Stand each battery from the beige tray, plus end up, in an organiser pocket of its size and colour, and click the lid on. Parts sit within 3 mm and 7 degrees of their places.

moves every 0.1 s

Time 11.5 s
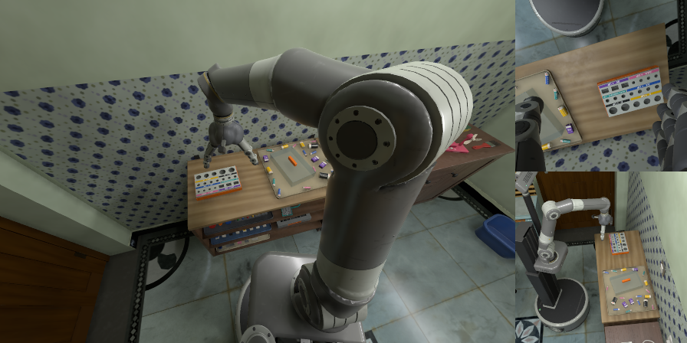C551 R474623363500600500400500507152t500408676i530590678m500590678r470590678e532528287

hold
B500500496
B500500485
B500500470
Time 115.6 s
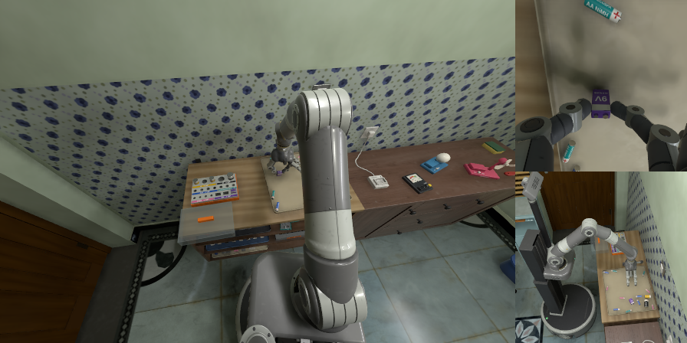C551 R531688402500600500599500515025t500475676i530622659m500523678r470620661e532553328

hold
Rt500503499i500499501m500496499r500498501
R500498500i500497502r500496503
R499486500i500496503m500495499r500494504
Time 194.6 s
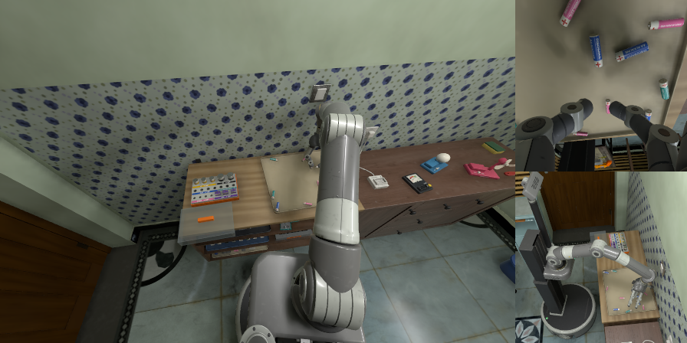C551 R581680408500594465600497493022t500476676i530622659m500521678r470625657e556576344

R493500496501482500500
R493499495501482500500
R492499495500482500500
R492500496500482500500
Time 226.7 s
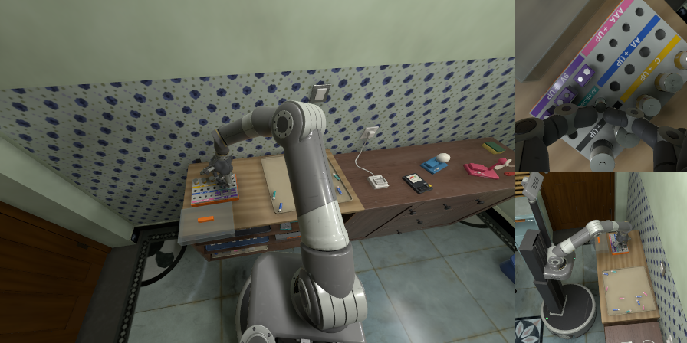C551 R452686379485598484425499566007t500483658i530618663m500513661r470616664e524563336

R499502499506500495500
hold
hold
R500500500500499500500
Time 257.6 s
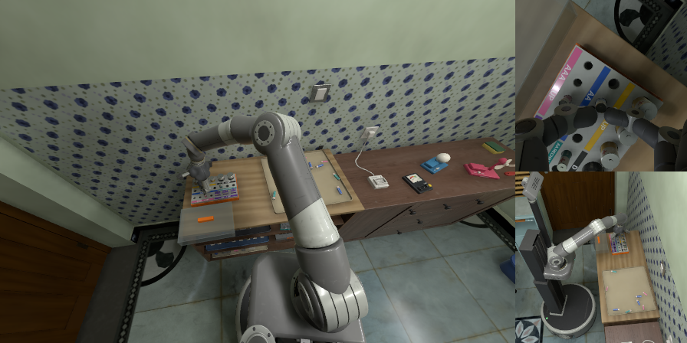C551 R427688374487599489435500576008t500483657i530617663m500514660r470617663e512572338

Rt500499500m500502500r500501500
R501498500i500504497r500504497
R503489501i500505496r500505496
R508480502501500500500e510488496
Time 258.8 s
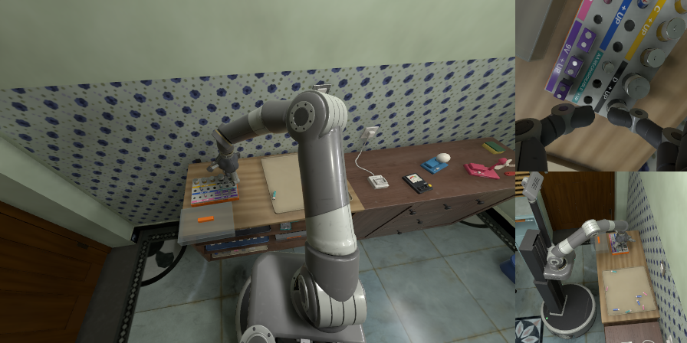C551 R466680384494600502441495581015t500480658i530622659m500518661r470625657e532555330

R552500513505503495500
R552500513505503495500
R551500514504503496500e518492492
R551501514504504496500e518494494
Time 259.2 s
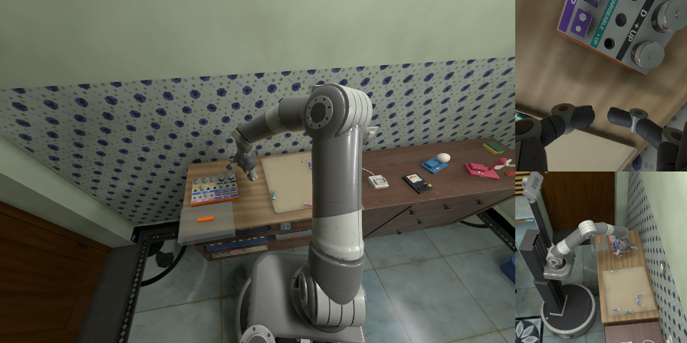C551 R489680391500600509445492583015t500480658i530622659m500518661r470625657e540550326

R552502513504504495500
R551502513504503496500
R551502513504503496500
R552502514504504495500
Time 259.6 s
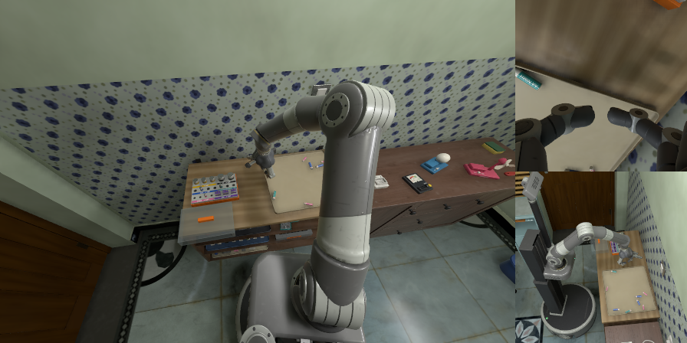C551 R510681396506599515448491585015t500480658i530622659m500518661r470625657e547547323

R551503514505504495500
R550503513505504495500
R551503513504504496500
R552503514504503496500
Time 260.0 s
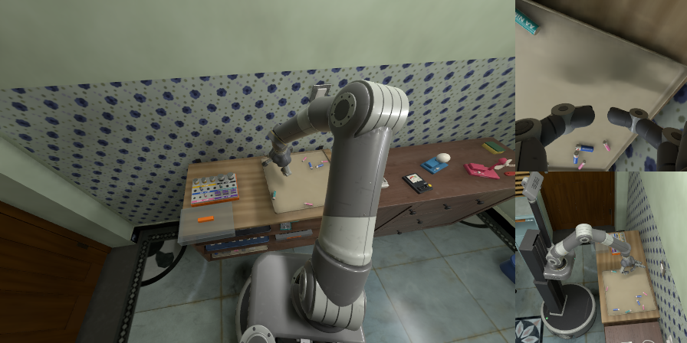C551 R535682403514597521453488588015t500480658i530622659m500518661r470625657e551547322

R552504514504503495500e512504502
R551504514504504495500
R550504514504504495500
R550505513504504495500
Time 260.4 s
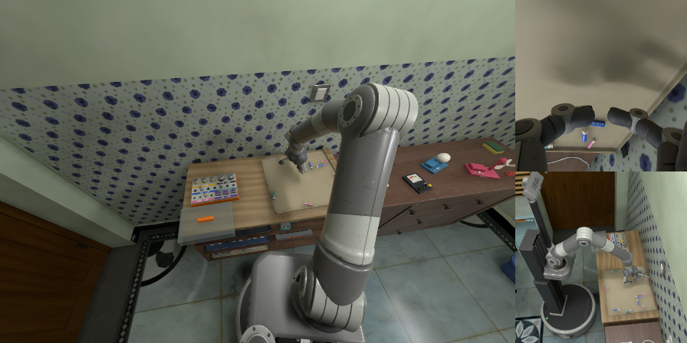C551 R558684409522594525457486589015t500480658i530622659m500518661r470625657e556549323

R551505513504504495500
R551504514504504495500
R549505513504504496500
R546505512504503496500
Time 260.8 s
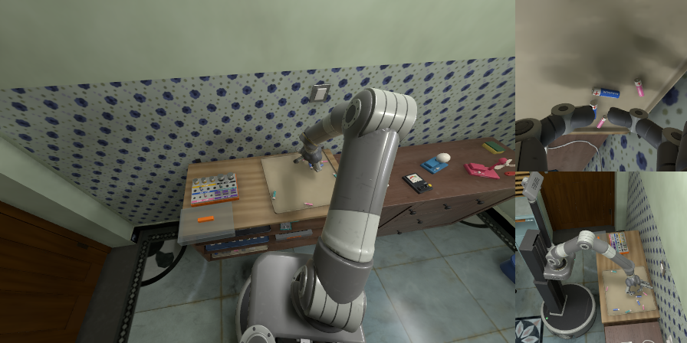C551 R581686415530591529462484591015t500480658i530622659m500518661r470625657e560553326

R532508508503502496500
R518511504e503509508
R506508502501501499500e502506505
hold
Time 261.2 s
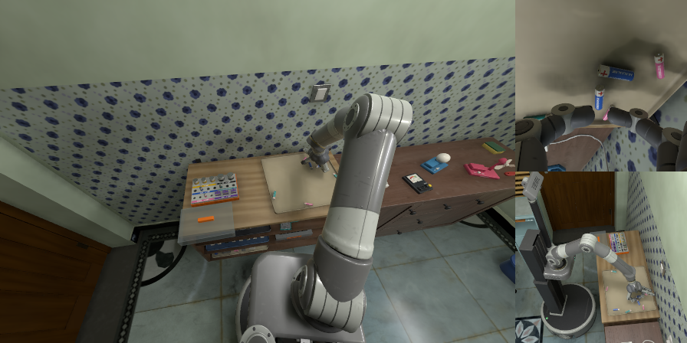C551 R591690418533589530464483592015t500480658i530622659m500518661r470625657e562557329

hold
hold
hold
hold
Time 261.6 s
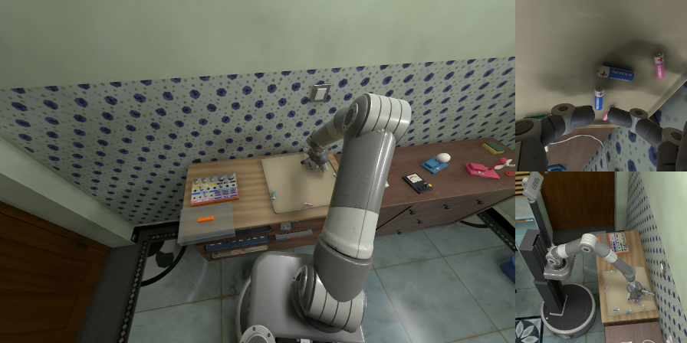C551 R590690418534589530464483591015t500480658i530622659m500518661r470625657e562556329

R500507501
R499515502
R499516502500499500500
R499511501
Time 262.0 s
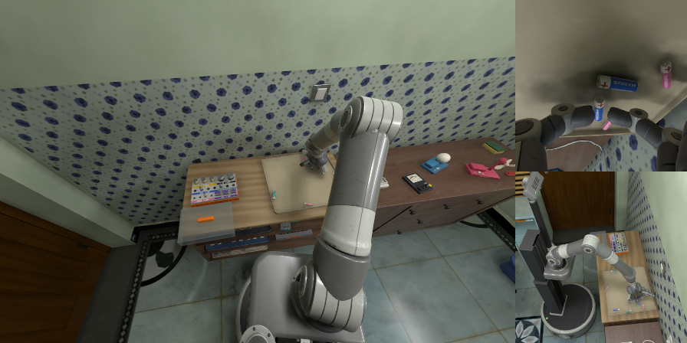C551 R590695418533589531463483591015t500480658i530622659m500518661r470625657e561559332

R499507500
R500507500
R500505500
hold
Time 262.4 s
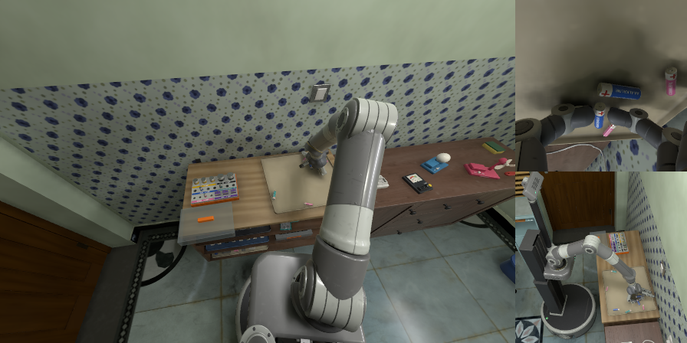C551 R590698419533589531463483591015t500480658i530622659m500518661r470625657e561561333

hold
Rt500504500i500503497m500495500
Rt500505500
Rt500505500m500494500
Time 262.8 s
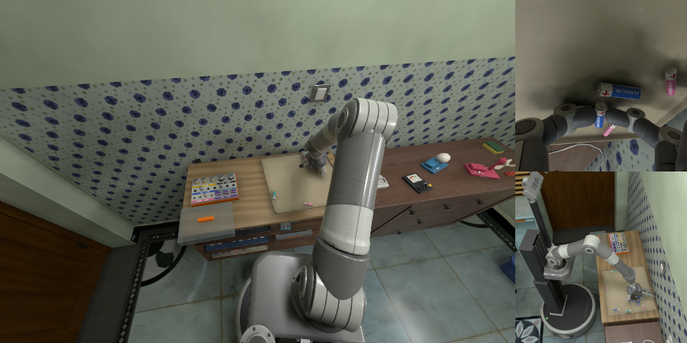C551 R590698419533589531463482591008t500483658i530622660m500514661r470625657e561561333

Rt500504500i500503497m500494499
Rt500499500m500498499
Rt500500499i500501499m500498498r500497502
Ri500500499r500496503
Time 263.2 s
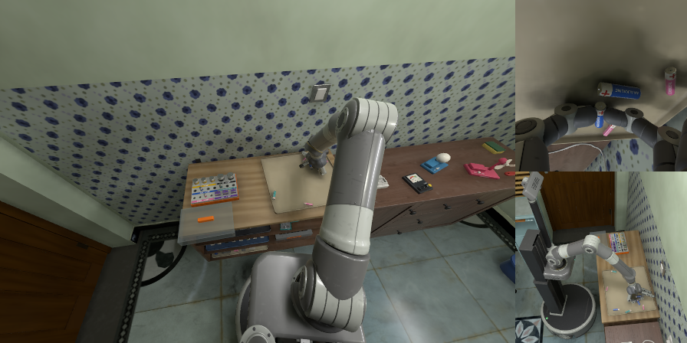C551 R590698419533589531463482591007t500483658i530620661m500513660r470622659e561561333

Rt500502499i500499500m500497499r500494505
Rr500495504
hold
Rr500497502
Ri500505496m500496498r500498502
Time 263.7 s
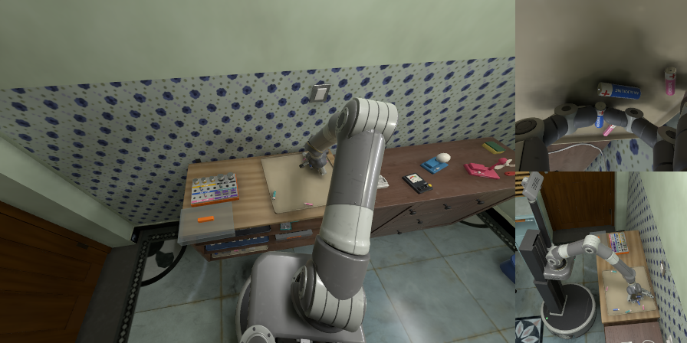C551 R590698419533589531463482591007t500483658i530614666m500513661r470616663e561561333

R500499500t500503498i500503498r500495503
R500497500i500501499r500493505
R497487499r500493505
R490478497499499502500i500499501m500495498r500495504
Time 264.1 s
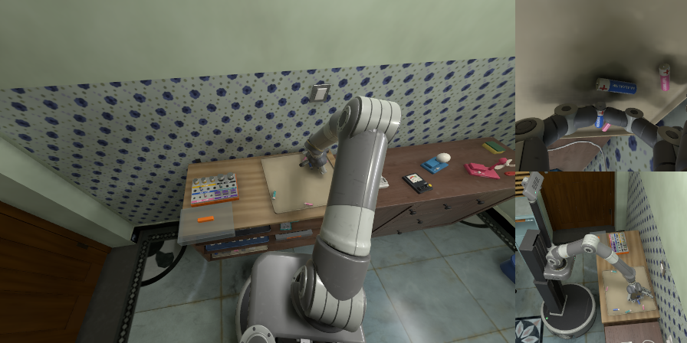C551 R589694418533589531463482591007t500483658i530615665m500513661r470610669e561559332

R475477492497497505500i500496503r500496502
R463481489495496508500
R456484488494496509500i500498501r500498501
R453485486494496510500
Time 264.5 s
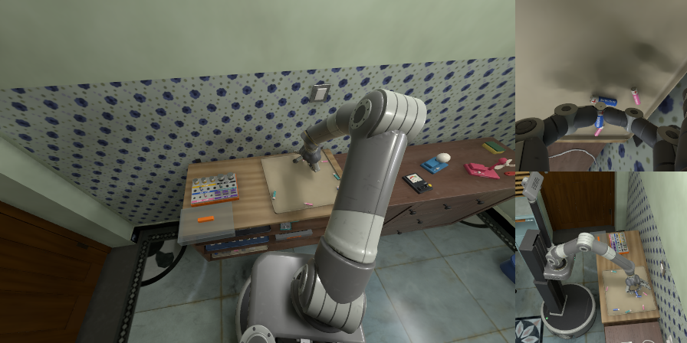C551 R572686413521594526459484590006t500483658i530612667m500513661r470606670e563553325

R453486486493495510500i500499501
R453487486493495510500i500496502e510496491
R453487487493496510500i500497502e509497493
R453487487493496510500i500499500
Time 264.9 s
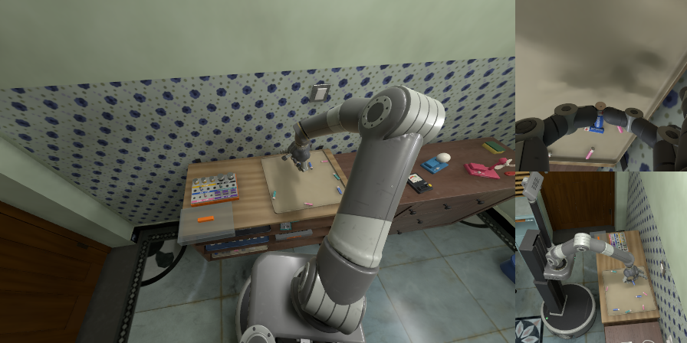C551 R551680407506598518455487588006t500483658i530609669m500513661r470606671e566550321

R453487487493495510500i500498501
R453489486493495510500
R453490486493496510500i500497502
R452490487492496510500
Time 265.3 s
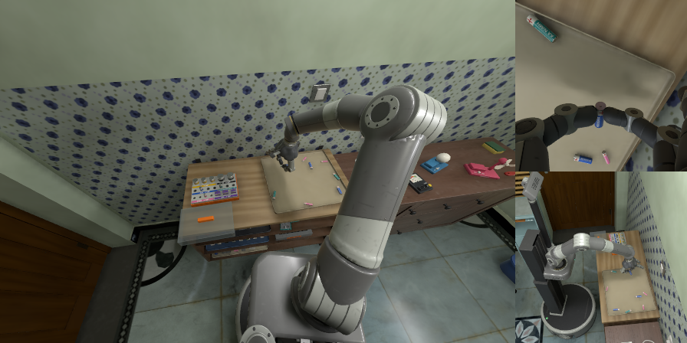C551 R530675401491599508451489586006t500483658i530607670m500513661r470606671e566549320

R451491487492496510500
R451493486492496510500
R452494486493496509500e502510511
R452495487493496509500e501512512
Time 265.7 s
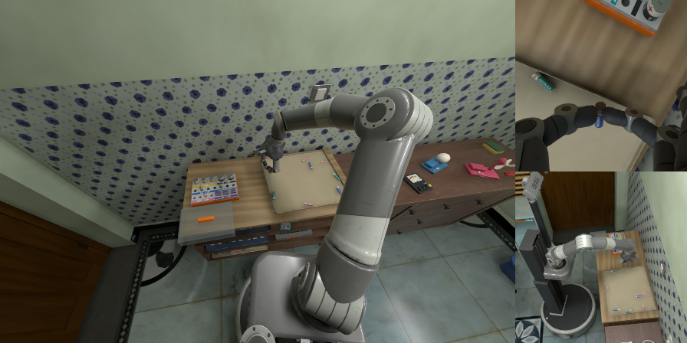C551 R511672395480598497447491584006t500483658i530606671m500513661r470606671e566552324

R453496487492496510500
R452497486492496510500
R452498486492497509500
R452499486492497509500
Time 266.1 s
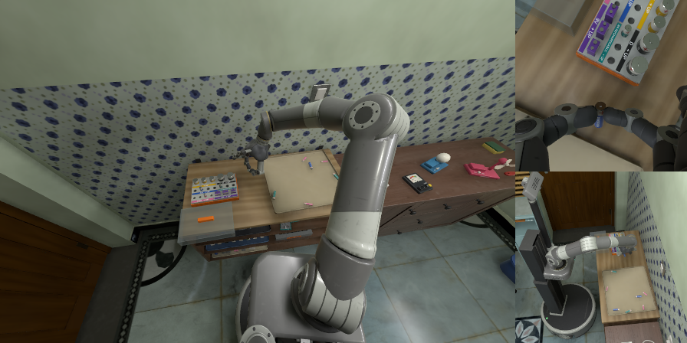C551 R487670388466592482443494582006t500483658i530606671m500513661r470606671e564558330

R452500487492496509500
R453500487492496509500
R453500487492497508500
R452501486492497508500e488525519
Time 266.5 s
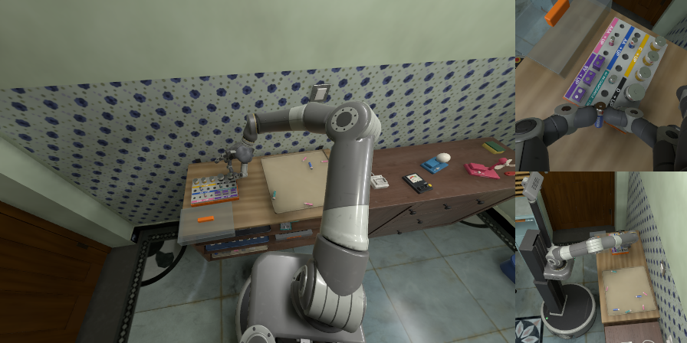C551 R466670381456584469439497579006t500483658i530606671m500513661r470606671e558567338

R452501486492497509500
R453502486492497509500
R456507487492497508500
R461513489493498506500
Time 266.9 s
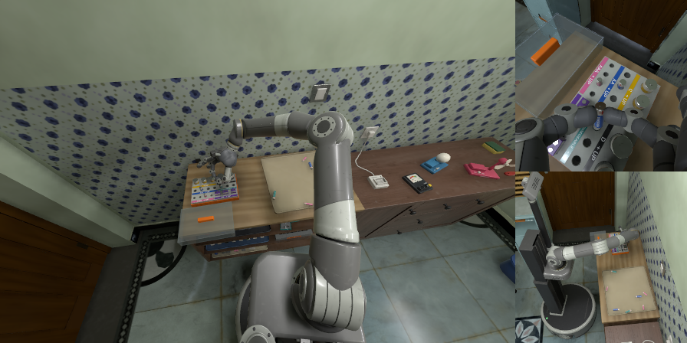C551 R447671376449575458435499576006t500483658i530606671m500513661r470606671e551579346

R477518494496499504500
R493518498
R501511500
hold
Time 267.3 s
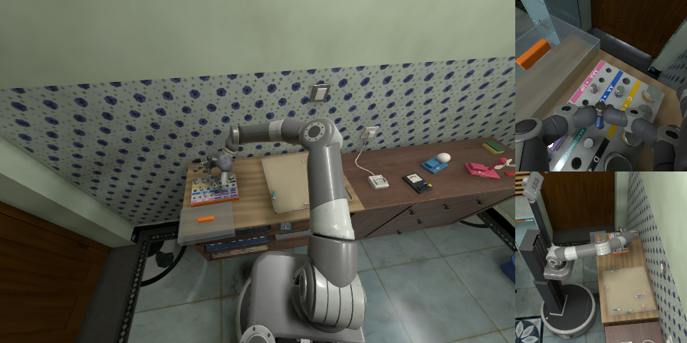C551 R441678374447572455435500576006t500483658i530606671m500513661r470606671e547586350

hold
hold
R500503501i500500499m500496498r500501500
R500507501t500502499i500502498r500502498
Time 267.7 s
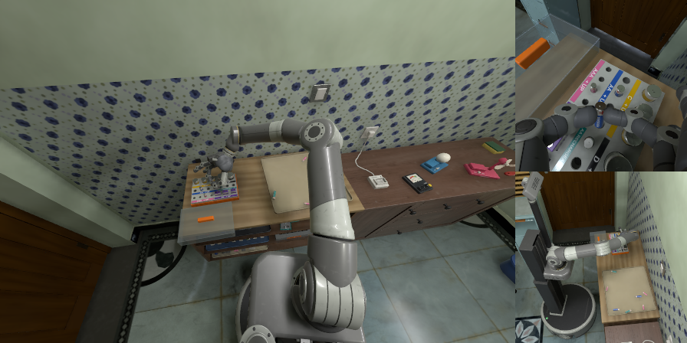C551 R441679374447572455435500576006t500483658i530605671m500513661r470607671e547586350

R500509501501500501500i500504497m500497498r500504497
R500508501i500506497r500505497
R500506500i500506497r500506497
R499504500i500505497r500505497
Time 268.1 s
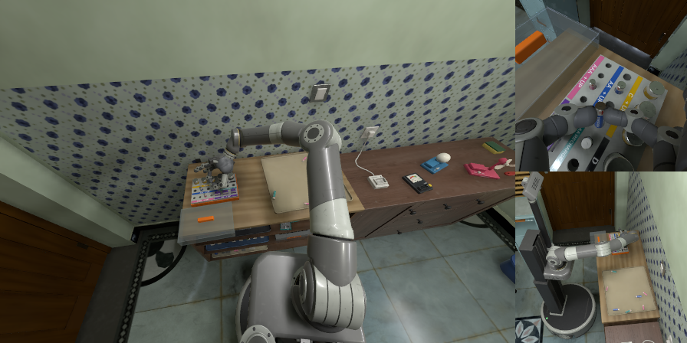C551 R441682375447572455435499576007t500483658i530612667m500513661r470612667e547588350

R499503500498500502500m500498499
R500502500495500505500i500503498r500503497
R502503501495500506500i500502498
R503503502497500504500i500502498
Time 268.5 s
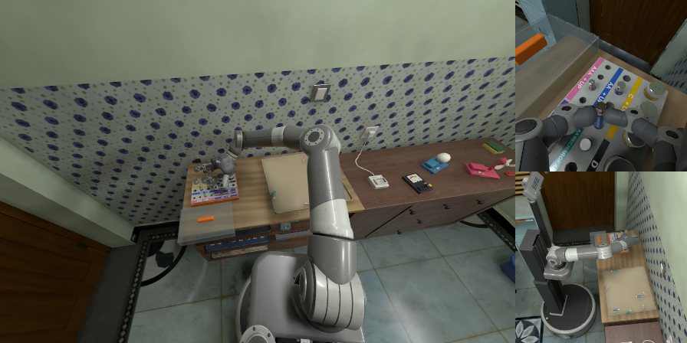C551 R441684375442566452435499576007t500483658i530615665m500513661r470616664e549594352

R503501502502500497500r500502499
R503500502508501491500
R502499501510500488500i500501499
R503499502510500488500
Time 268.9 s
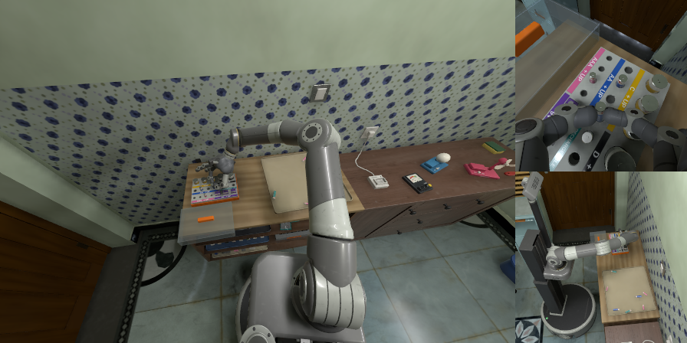C551 R443684376451577459435499576007t500483658i530617663m500513661r470617663e546587350

R502500503511500488500
R502500501511500487500i500501500r500500499
R502499500511500487500
R501500501511500488500e477477487
